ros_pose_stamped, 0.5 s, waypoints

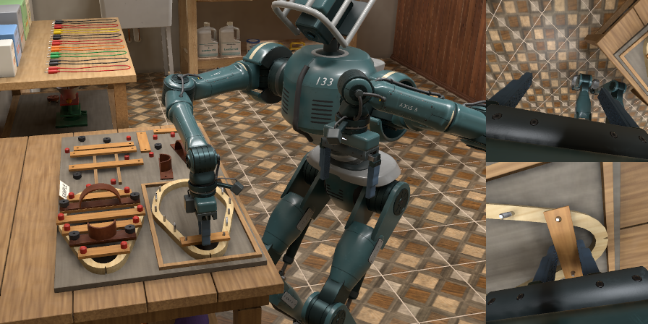R 497 9 46, 0 1 -100, 50 86 1, 33. L 380 342 274, 0 0 -100, 0 -100 0, 110. Base. Camera 1371 1055 855, -63 -66 -41, -72 69 0
right_pose: {position: {x: 0.4966, y: 0.0089, z: 0.0463}, orientation: {x: -0.261, y: -0.965, z: -0.007, w: 0.003}}
right_gripper: {position: 0.0327}
left_pose: {position: {x: 0.3802, y: 0.3424, z: 0.2741}, orientation: {x: 1.000, y: 0.000, z: 0.002, w: 0.001}}
left_gripper: {position: 0.1100}
base: {forward: 0.0000, left: 0.0000, turn_left: 0.000}

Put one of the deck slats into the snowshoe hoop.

right_pose: {position: {x: 0.4958, y: 0.0090, z: 0.0446}, orientation: {x: -0.261, y: -0.965, z: -0.007, w: 0.003}}
right_gripper: {position: 0.0447}
left_pose: {position: {x: 0.3800, y: 0.3423, z: 0.2741}, orientation: {x: 1.000, y: 0.000, z: 0.000, w: 0.000}}
base: {forward: -0.0009, left: -0.0005, turn_left: 0.000}
